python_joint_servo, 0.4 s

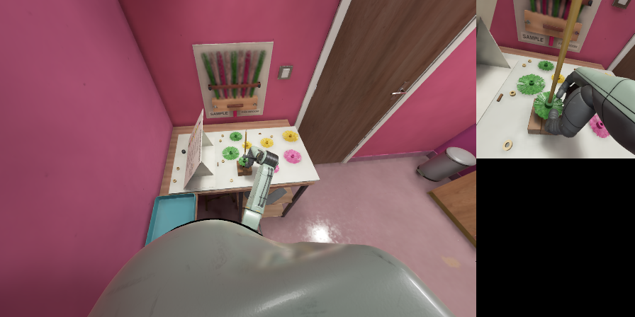R joints 46 14 93 25 -73 -1, 570 -334 124, 24 31 -92, 79 -61 0, 18, tips 23 30 128, 23 82 130, 8 52 88, -13 49 79. Torso joints 730. Base. Head -27 53. Camera 96 -33 901, 53 -27 -80, -45 -89 0
arm.servo_j([0.811, 0.250, 1.631, 0.431, -1.270, -0.013])
arm.gripper.move(0.018)
arm.move_thumb(0.023, 0.030, 0.128)
arm.move_index(0.023, 0.082, 0.130)
arm.move_middle(0.008, 0.052, 0.088)
arm.move_ring(-0.013, 0.049, 0.079)
torso.move(0.730)
base.move(0.000, 0.000, 0.000)
head.move(-0.469, 0.933)

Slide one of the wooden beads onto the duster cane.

arm.servo_j([0.845, 0.108, 1.881, 0.399, -1.396, -0.074])
arm.gripper.move(0.019)
arm.move_thumb(0.023, 0.029, 0.128)
arm.move_index(0.023, 0.083, 0.130)
arm.move_middle(0.008, 0.052, 0.089)
